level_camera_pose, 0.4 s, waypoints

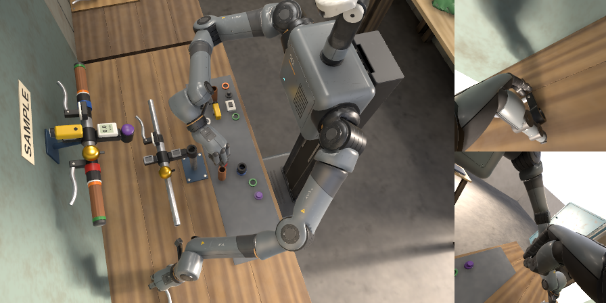R 16 1030 432, 19 93 -32, 66 -36 -66, 0, tips 17 40 123, 24 51 125, 6 50 124, -13 41 61. L -173 1336 109, 4 99 15, 89 -11 45, 90, tips 16 7 124, 28 -100 125, 6 -101 125, -13 -41 66. Base. Camera 2210, 3 91 41, 100 -3 0
R504757358519593468566464434000t500500500i500500500m500500500r500500500 L457834277504599515589489545090t500500500i500500500m500500500r500500500 B500500500

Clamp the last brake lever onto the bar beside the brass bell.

R504757358520593468565464433000t500501499i500499500 L457834277504599515589489545088t501498500i500501500m500503500 B500500501
